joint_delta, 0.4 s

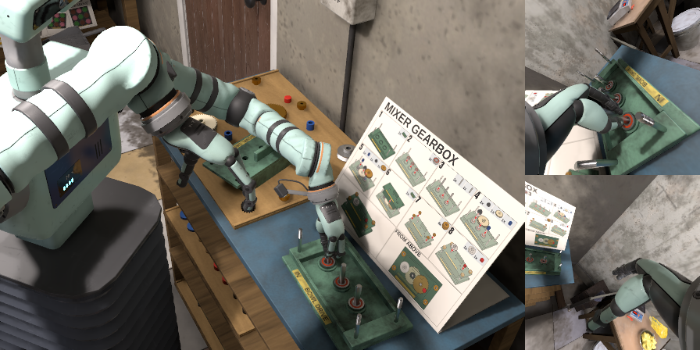R joints 126 70 -77 110 -118 107 -145, 432 -136 1312, 0 0 -100, 100 0 0, 81, tips 13 -10 103, 18 89 104, 3 90 105. L joints 36 44 -32 98 75 -75 20, 518 185 896, 0 1 -100, -77 64 0, 4, tips 12 -31 105, 21 -46 106, 5 -50 105. Torso joints 295. Base. Camera 711 -659 1848, -28 70 -65, 93 37 0

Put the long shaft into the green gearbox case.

L502502500503502496504503t500501500i500497500m500498500
